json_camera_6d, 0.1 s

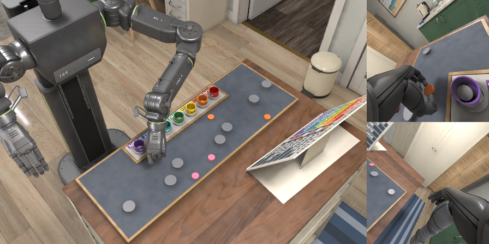R -386 92 963, 3 62 78, 67 57 -48, 81, tips 13 -10 103, 18 89 104, 3 90 105, -11 90 102, -24 88 86. L -99 123 1268, 4 63 78, 10 -77 62, 11, tips 15 -22 91, 14 -55 92, 5 -37 57, -8 -34 52, -18 -33 47. Camera 1106, -3 -63 -78
{"right": {"position": [-0.386, 0.092, 0.963], "rotation": [0.741, -0.540, 0.400, 0.671, 0.566, -0.479], "gripper": 0.081, "thumb": [0.013, -0.010, 0.103], "index": [0.018, 0.089, 0.104], "middle": [0.003, 0.090, 0.105], "ring": [-0.011, 0.090, 0.102], "little": [-0.024, 0.088, 0.086]}, "left": {"position": [-0.099, 0.123, 1.268], "rotation": [-0.994, -0.059, 0.094, 0.105, -0.775, 0.624], "gripper": 0.011, "thumb": [0.015, -0.022, 0.091], "index": [0.014, -0.055, 0.092], "middle": [0.005, -0.037, 0.057], "ring": [-0.008, -0.034, 0.052], "little": [-0.018, -0.033, 0.047]}}

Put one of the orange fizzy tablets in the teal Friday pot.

{"right": {"position": [-0.386, 0.091, 0.963], "rotation": [0.742, -0.538, 0.400, 0.669, 0.567, -0.480], "gripper": 0.081, "thumb": [0.013, -0.010, 0.103], "index": [0.018, 0.089, 0.104], "middle": [0.003, 0.090, 0.105], "ring": [-0.011, 0.090, 0.102], "little": [-0.024, 0.088, 0.086]}, "left": {"position": [-0.080, 0.052, 1.283], "rotation": [-0.994, -0.062, 0.092, 0.106, -0.777, 0.620], "gripper": 0.000, "thumb": [0.015, -0.024, 0.089], "index": [0.016, -0.051, 0.090], "middle": [0.005, -0.037, 0.057], "ring": [-0.008, -0.034, 0.051], "little": [-0.018, -0.033, 0.046]}}
